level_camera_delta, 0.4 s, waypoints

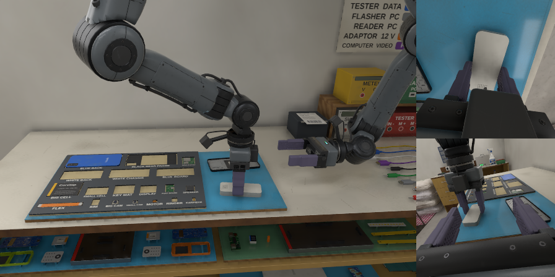R 226 401 818, -100 0 -10, -10 0 100, 87. L 86 468 753, 1 100 0, -7 0 -100, 46. Base. Camera 499, 1 40 91, 100 -1 0

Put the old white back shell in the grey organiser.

R500500500500500500477 L500492500500500500492
